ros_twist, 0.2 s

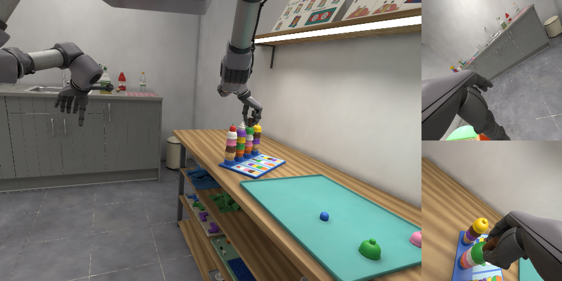R 615 -368 973, 0 0 -100, 34 -94 0, 16, tips 15 30 124, 22 61 126, 5 60 125, -12 41 60, -27 39 55. L 312 333 1008, 9 21 -97, -76 -61 -21, 96, tips 15 12 123, 26 -105 124, 5 -106 125, -16 -106 122, -40 -102 103. Base. Camera -623 -117 1211, 96 -5 -27, -3 -100 8

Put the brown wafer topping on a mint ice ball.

right_twist: {linear: {x: 0.000, y: 0.001, z: -0.010}, angular: {x: 0.00, y: 0.00, z: 0.00}}
right_gripper: {position: 0.001}
right_thumb: {thumb_x: 0.000, thumb_y: 0.000, thumb_z: 0.000}
right_index: {index_x: 0.000, index_y: 0.000, index_z: 0.000}
right_middle: {middle_x: 0.000, middle_y: 0.000, middle_z: 0.000}
right_ring: {ring_x: 0.000, ring_y: 0.000, ring_z: 0.000}
right_little: {little_x: 0.000, little_y: 0.000, little_z: 0.000}
left_twist: {linear: {x: 0.000, y: 0.000, z: 0.000}, angular: {x: 0.00, y: 0.00, z: 0.00}}
left_gripper: {position: 0.096}
left_thumb: {thumb_x: 0.000, thumb_y: 0.000, thumb_z: 0.000}
left_index: {index_x: 0.000, index_y: 0.000, index_z: 0.000}
left_middle: {middle_x: 0.000, middle_y: 0.000, middle_z: 0.000}
left_ring: {ring_x: 0.000, ring_y: 0.000, ring_z: 0.000}
left_little: {little_x: 0.000, little_y: 0.000, little_z: 0.000}
cmd_vel: {linear: {x: 0.000, y: 0.000}, angular: {z: 0.00}}
